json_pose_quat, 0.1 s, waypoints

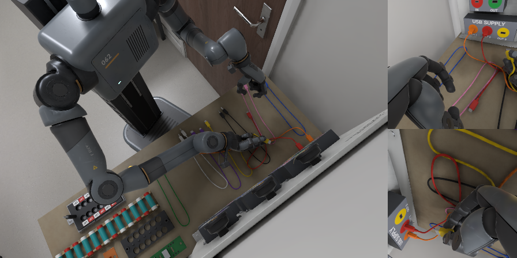R 606 76 68, 70 71 11, 5 11 -99, 2, tips 16 36 123, 24 55 125, 6 55 124, -14 42 56. L 477 196 103, 9 -39 -92, -87 -47 11, 12, tips 17 -26 107, 26 -66 109, 6 -44 75, -13 -40 67. Base. Camera 586 -229 911, -25 23 -94, 82 56 -8
{"right": {"position": [0.606, 0.076, 0.068], "rotation": [0.696, -0.612, 0.266, -0.267], "gripper": 0.002, "thumb": [0.016, 0.036, 0.123], "index": [0.024, 0.055, 0.125], "middle": [0.006, 0.055, 0.124], "ring": [-0.014, 0.042, 0.056]}, "left": {"position": [0.477, 0.196, 0.103], "rotation": [0.148, 0.846, -0.493, 0.138], "gripper": 0.012, "thumb": [0.017, -0.026, 0.107], "index": [0.026, -0.066, 0.109], "middle": [0.006, -0.044, 0.075], "ring": [-0.013, -0.040, 0.067]}, "base": [0.000, 0.000, 0.000]}

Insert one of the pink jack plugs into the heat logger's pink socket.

{"right": {"position": [0.657, 0.093, 0.060], "rotation": [0.593, -0.597, 0.376, -0.388], "gripper": 0.000, "thumb": [0.023, 0.074, 0.102], "index": [0.022, 0.033, 0.114], "middle": [0.006, 0.036, 0.113], "ring": [-0.013, 0.042, 0.056]}, "left": {"position": [0.431, 0.261, 0.074], "rotation": [0.062, 0.931, -0.347, 0.094], "thumb": [0.018, -0.027, 0.107], "middle": [0.006, -0.044, 0.074], "ring": [-0.013, -0.041, 0.066]}}
